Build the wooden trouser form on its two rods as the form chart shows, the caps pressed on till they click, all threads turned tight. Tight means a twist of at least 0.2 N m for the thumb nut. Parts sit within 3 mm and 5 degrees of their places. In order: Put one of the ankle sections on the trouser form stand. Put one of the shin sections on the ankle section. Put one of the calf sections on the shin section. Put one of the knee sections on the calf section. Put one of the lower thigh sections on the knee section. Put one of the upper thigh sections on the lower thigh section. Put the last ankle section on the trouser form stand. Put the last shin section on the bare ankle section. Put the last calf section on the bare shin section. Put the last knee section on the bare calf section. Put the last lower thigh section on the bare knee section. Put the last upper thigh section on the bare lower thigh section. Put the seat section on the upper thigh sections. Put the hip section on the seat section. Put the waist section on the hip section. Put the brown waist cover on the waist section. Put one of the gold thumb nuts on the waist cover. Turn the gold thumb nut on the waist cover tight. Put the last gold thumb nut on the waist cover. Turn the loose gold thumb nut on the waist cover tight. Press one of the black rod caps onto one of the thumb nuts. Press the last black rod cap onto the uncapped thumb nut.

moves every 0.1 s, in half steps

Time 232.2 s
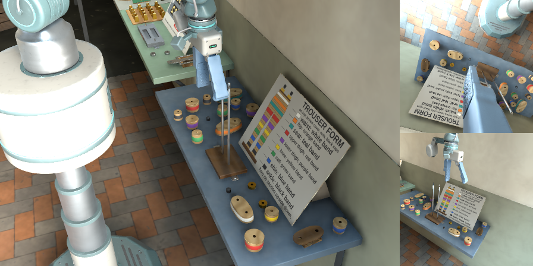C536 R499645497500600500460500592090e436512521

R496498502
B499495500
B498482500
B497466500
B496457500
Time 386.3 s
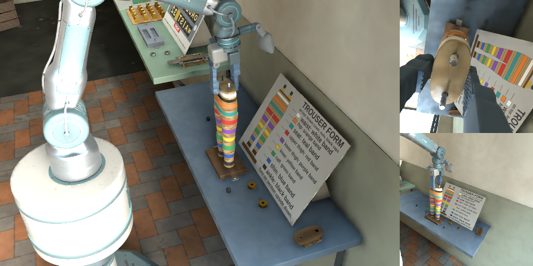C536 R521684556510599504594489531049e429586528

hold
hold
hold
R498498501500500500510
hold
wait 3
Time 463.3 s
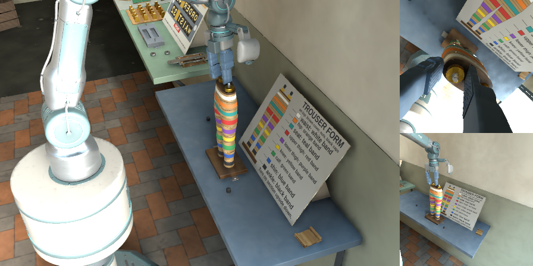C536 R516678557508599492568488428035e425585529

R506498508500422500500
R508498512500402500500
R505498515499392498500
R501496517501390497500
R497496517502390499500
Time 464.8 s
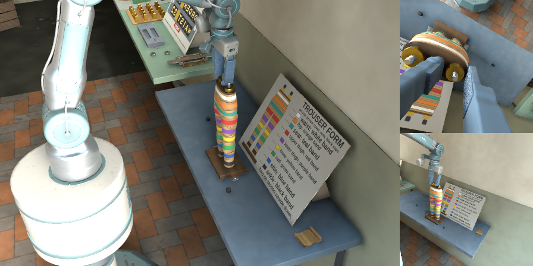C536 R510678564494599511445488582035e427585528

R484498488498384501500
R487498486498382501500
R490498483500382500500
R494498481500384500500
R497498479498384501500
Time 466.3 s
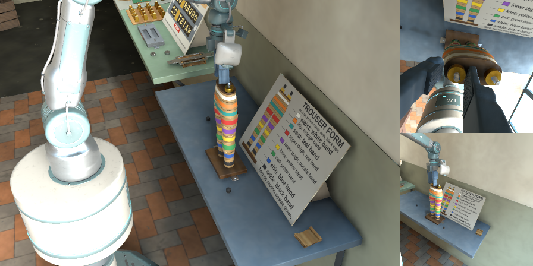C536 R513678557502599489520488403035e427585530

R499498498
hold
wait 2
R498498501500500500480
hold
R497498499
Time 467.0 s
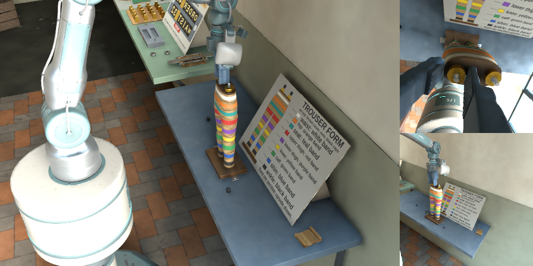C536 R513678557502599488521488403034e427585530

hold
hold
hold
R496496495502512499500
R494496496502532499500
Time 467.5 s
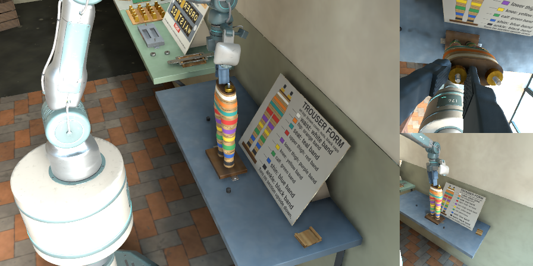C536 R513678557502599489515488402025e427585530

R490498498500560500500
R487498499500586500500
R484498503500602500500
R485498506500608500500
R486498508501610502500
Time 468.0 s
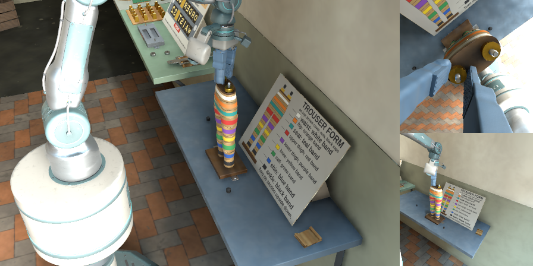C536 R511678557494599490444488418025e429586531

R488498512503610501500
R490498513502608499500
R493498514502608499500
R496498515502610499500
R498498516502610499500
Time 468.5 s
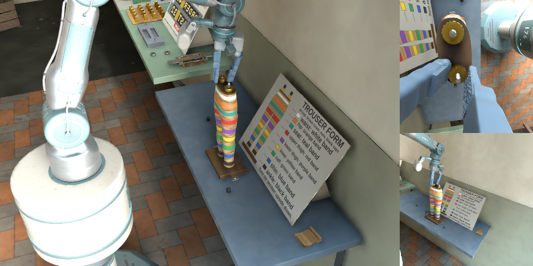C536 R509678560488599501401488503025e430586530

R503498516502610499500
R505498515502610499500
R508496514502610499500
R509496511502608499500
R510496509502608499500
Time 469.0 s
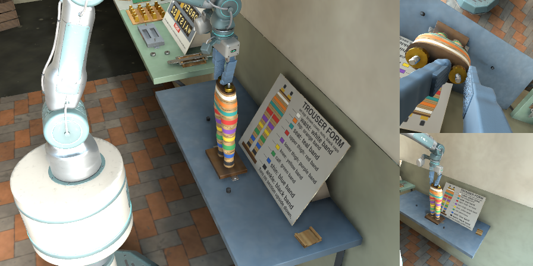C536 R511678563495599511459488590025e428585528

R512496508502610499500
R512496503502608499500
R513496501499606498500
R513498499499606498500
R511498495501604497500
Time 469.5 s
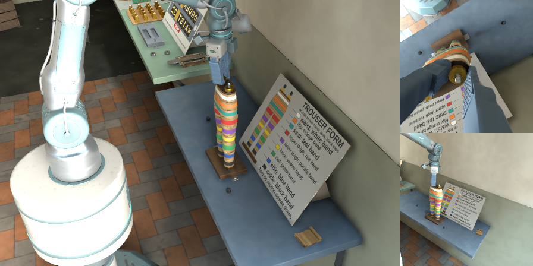C536 R514678563506599511553488584025e425584527

R510498493499602498500
R509498491499602498500
R507498490499602498500
R504498489499600498500
R501498488500600500500
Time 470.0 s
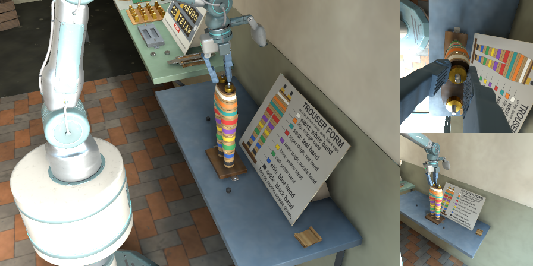C536 R516678561512599502598488517025e423584528

R499498487500602500500
R496498486499602498500
R496498486500602500500
R494498487500590500500
R495498489500570500500
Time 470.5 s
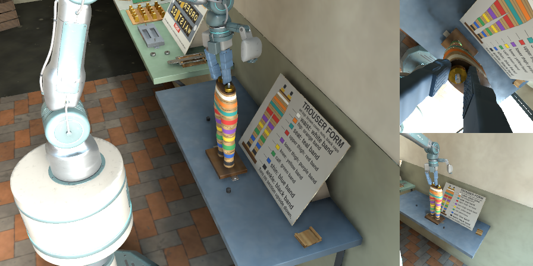C536 R515678558509599493574489434025e425585529

R498496490500544500510
R499496494500520500500
hold
hold
R499498498498488501500
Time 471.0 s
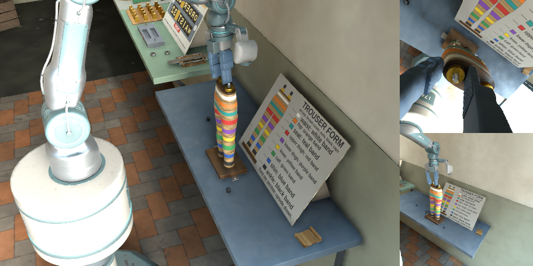C536 R515678557507599491559489420035e426585529

R503498501498468501500
R504498505500440500500
R506498508502416499500
R506496513501402497500
R504496514499398498500
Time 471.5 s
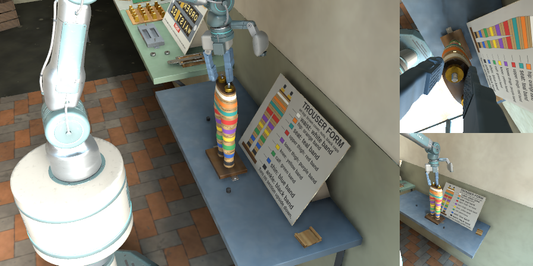C536 R517678559511599496593488466035e424585529

R500498515500398500500
R498498514500400500500
R494498516502400499500
R491498515502398499500
R488498512502398499500
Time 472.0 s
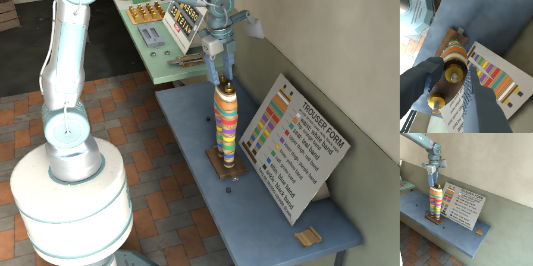C536 R516678563510599508578487562035e424584528

R487498510500398500500
R484496509500396500500
R483498505500396500500
R481498502500394500500
R480498500500392500500
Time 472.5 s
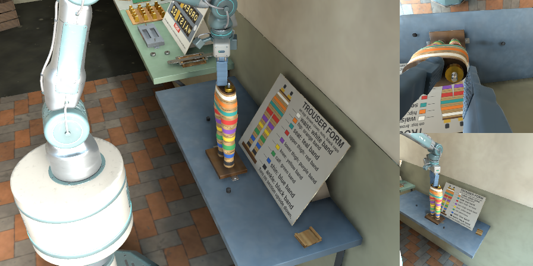C536 R512678565500599512494488599035e426585528

R483498497501392502500
R483498492501394502500
R486498489500408500500
R489498490500430500500
R495498493498456501500
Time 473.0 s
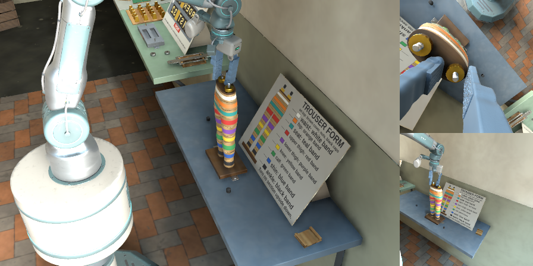C536 R509678563491599509424488564035e428586528

R498498496498480501500
hold
hold
R497498499500502500480
hold
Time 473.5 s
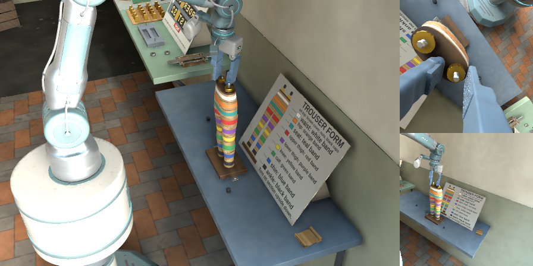C536 R509678563491599508421488560034e429586529

hold
hold
R495496502500502500500
R497496503500522500500
R500498504500546500500
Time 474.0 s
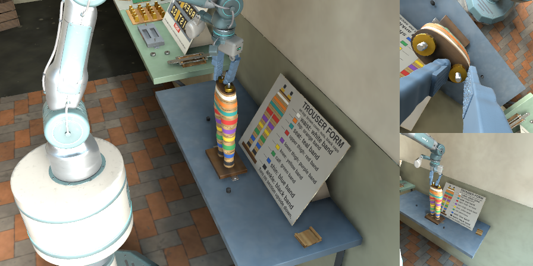C536 R510678563491599509425487565025e429586529

R503498507500574500500
R507498506500594500500
R509498505500606500500
R511498504500610500500
R512498501500610500500
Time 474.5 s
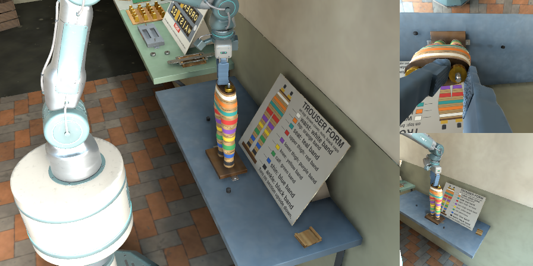C536 R513678564501599513508487599025e426585528

R510498498500608500500
R509498496500606500500
R508498494499604498500
R506498493499602498500
R503498492500602500500
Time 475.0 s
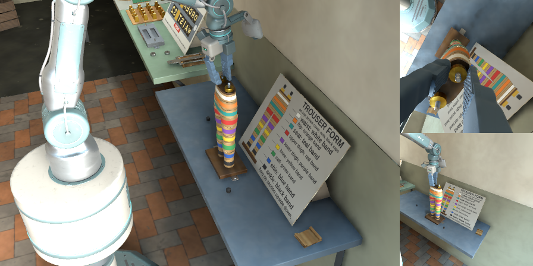C536 R516678562511599507585487551025e423584527

R500498491500602500500
R500498489500602500500
R498498490500602500500
R495498489500604500500
R492498488500604500500
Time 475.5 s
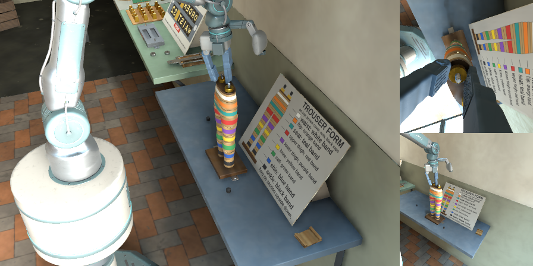C536 R516678559511599496592488463025e423584528

R491498491500600500500
R492498492498582501500
R492500492498560501500
R494500496500534500500
R497500497500514500500
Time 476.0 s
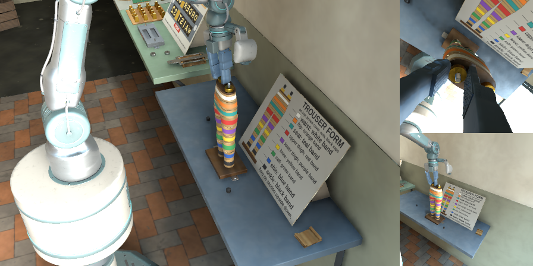C536 R515678558508599491560488421025e425585530

hold
hold
R500500500500502500510
R500500500500502500509
hold
hold
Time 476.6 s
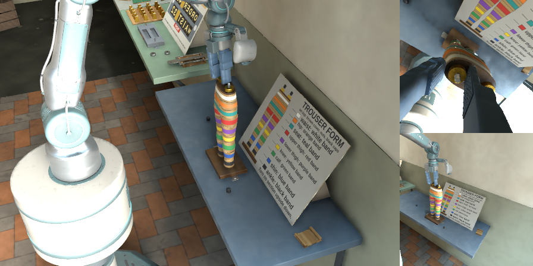C536 R515678558507599490559488420033e426585530

R497494499
R497472499
R497446499500498500500
R499414503500488500500
R501404513499476498496
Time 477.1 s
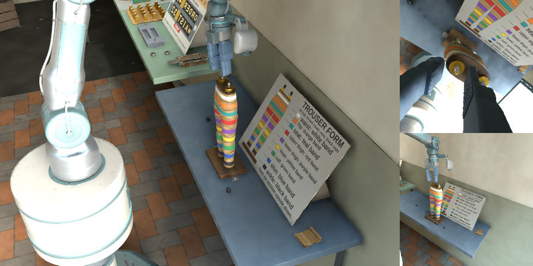C536 R515671558507599491560488421034e423584529

R494454542497466497500
R486526572496464495495
R483578584497474497500
R481594576499484498500
R482600567499490498500
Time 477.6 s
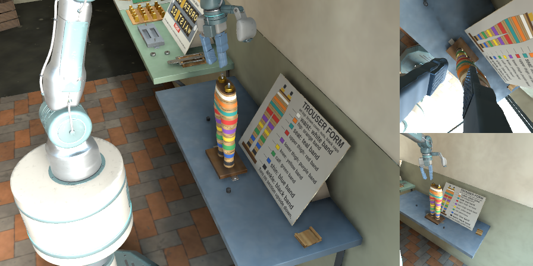C536 R513672572512599490578484439029e425585534

R481602565501492497500
R479602566501490497500
R479602566501486497497
R481600565501480497500
R482600567501476497500
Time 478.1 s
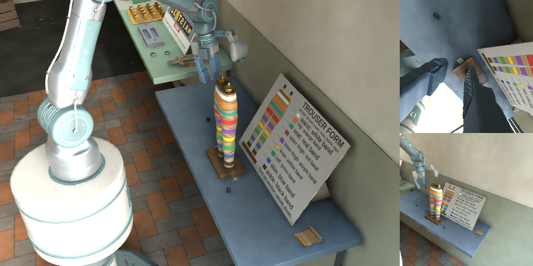C536 R508699590515598490583482448029e433591546

R480600568502470499500
R481600570502466499500
R481600570501462497500
R482600569501458497500
R484598562503456497500
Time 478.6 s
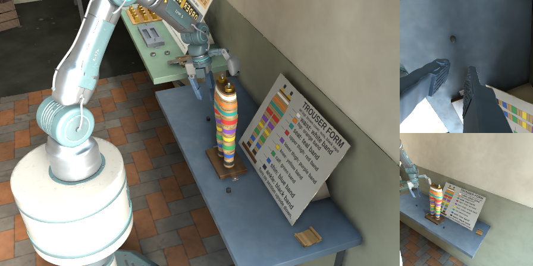C536 R503729610519598494596480478026e441601563

R489596553504460498497
R495582533502474499500
R503564512
R504534500
hold
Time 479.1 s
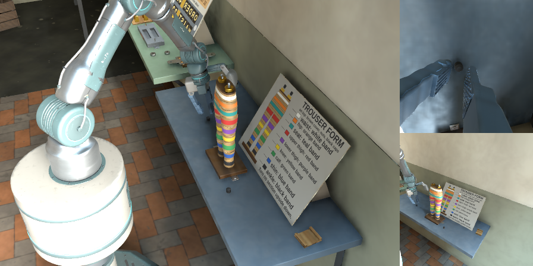C536 R502748618520598499598480497023e447612573

R498498496
hold
hold
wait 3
R501496497
hold
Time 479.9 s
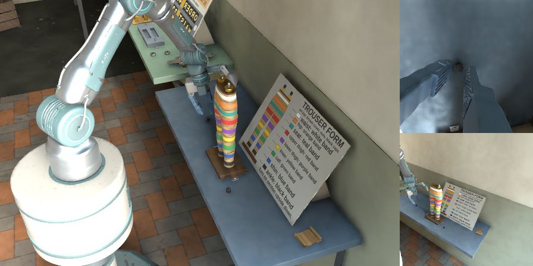C536 R502748618521598499598479497023e447612572

hold
R498498496
hold
R499500498
R501516497
R503534497
R503538497
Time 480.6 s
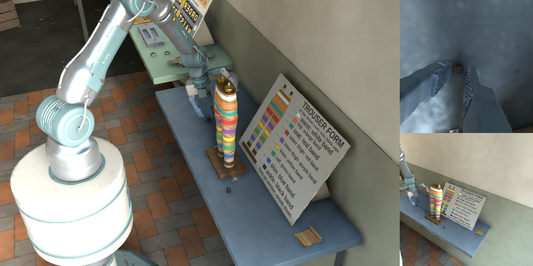C536 R503752618520598499598480497023e449614574

R503532497502500499500
R501516497
R498504496
hold
hold
R498498496500500500488
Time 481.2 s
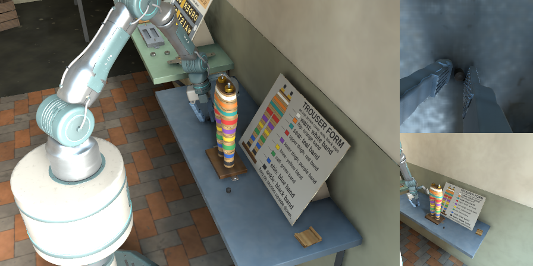C536 R503757617521598500598479497023e451616575

hold
hold
hold
R500494500
R500468500
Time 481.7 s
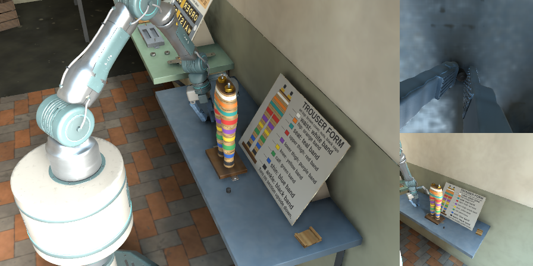C536 R503757617521598500598479497014e451616575

R500438496500500500496
R502410484
R504398470499498498500
R509390452
R513388435499500498500
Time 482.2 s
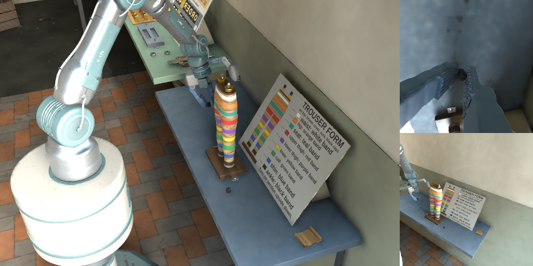C536 R504735612522598500598478498014e443603564

R515386425499500498500
R514386424
R512386424499500498500
R515386425499500498500
R514386424499498498500
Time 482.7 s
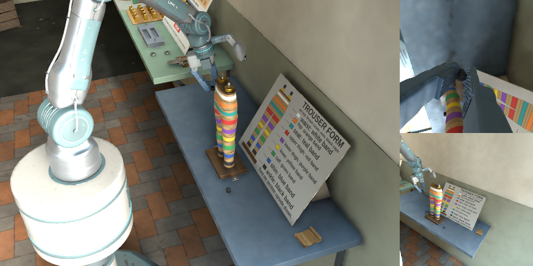C536 R508705593524597501597476498014e430589543

R516386423499498498500
R517386425498500496500
R515386425
R516392423498500496500
R517404420
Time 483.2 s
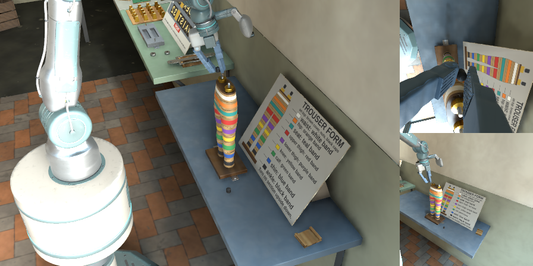C536 R512676573526597502597474499014e416583529

R514442424
R513480435497500499500
R508500459
hold
hold
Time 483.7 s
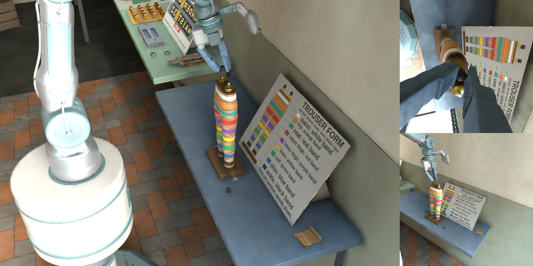C536 R515669560527596501596473500014e412582525

hold
hold
hold
R498498501
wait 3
R497504499
R496510500
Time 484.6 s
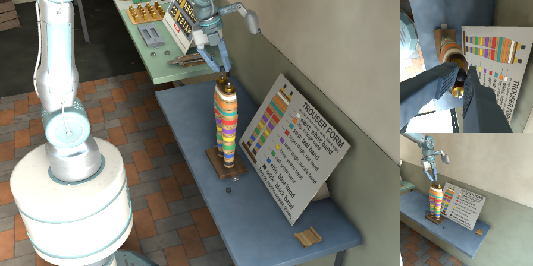C536 R515670560527596501596473500014e413582525

R496512500
R496512500
R497512499
R497510499
hold
